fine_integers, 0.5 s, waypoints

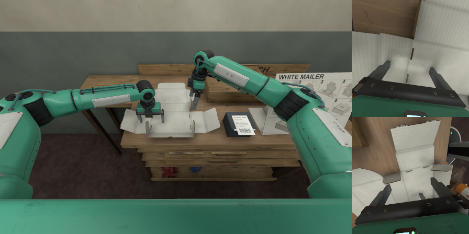R 636 -88 113, -18 14 -97, -98 -1 18, 110. L 580 131 15, 0 0 -100, 1 -100 0, 109. Base. Head 0 50. Camera 130 0 590, 64 0 -77, 0 -100 0
63618,-8849,11297,21880,-21876,-3588,10995,57972,13083,1475,31412,151,17,10902,0,0,0,-12,8792

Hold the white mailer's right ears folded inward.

68453,-8594,6082,21423,-21527,-4112,10995,57871,13220,186,31444,-45,-67,10958,5,6,1,-27,8791
